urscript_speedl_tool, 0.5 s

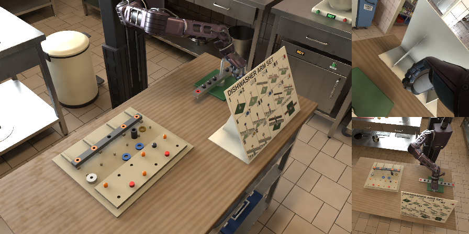R 277 779 1110, 3 100 -2, 83 -3 -55, 9, tips 13 28 104, 20 51 105, 4 48 105, -9 35 47, -18 35 43. Base. Camera 913, 1 68 73, 100 -1 0

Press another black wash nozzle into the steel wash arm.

speedl(in_tool([0.207, -0.118, -0.009, 0.00, 0.00, 0.00]), a=5)
rq_move(255)
set_thumb([0.000, 0.000, 0.000])
set_index([0.000, 0.000, 0.000])
set_middle([0.000, 0.000, 0.000])
set_ring([0.000, 0.000, 0.000])
set_little([0.000, 0.000, 0.000])
set_base([0.000, 0.000, 0.000])
